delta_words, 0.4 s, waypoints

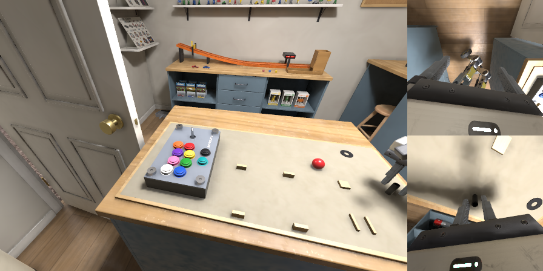R 510 376 288, 0 100 0, -40 0 91, 28. L -409 223 -10, 0 100 0, 42 0 91, 110. Base. Camera 418, 0 59 81, 100 0 0

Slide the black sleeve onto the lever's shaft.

R down 4 tipaway 0 L right 0 B500500500
